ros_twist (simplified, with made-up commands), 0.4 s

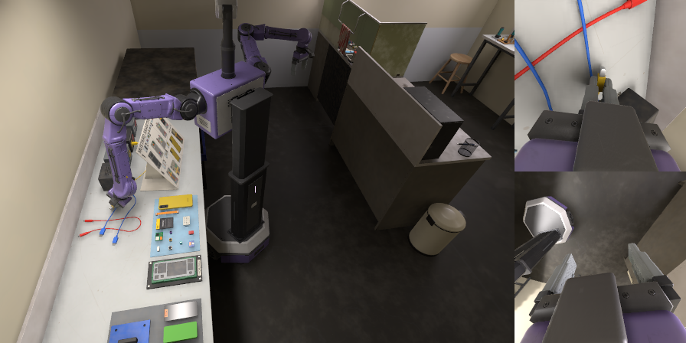R 78 -613 325, 0 0 -100, 0 -100 0, 94. L 146 651 27, 52 20 -83, 79 27 56, 12. Base. Camera -898 846 1154, 46 -54 -71, -72 -69 6

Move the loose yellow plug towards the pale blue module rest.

right_twist: {linear: {x: 0.000, y: 0.000, z: 0.000}, angular: {x: 0.00, y: 0.00, z: 0.00}}
right_gripper: {position: 0.094}
left_twist: {linear: {x: -0.026, y: -0.022, z: -0.003}, angular: {x: 0.19, y: -0.58, z: 0.12}}
left_gripper: {position: 0.009}
cmd_vel: {linear: {x: 0.000, y: 0.000}, angular: {z: 0.000}}
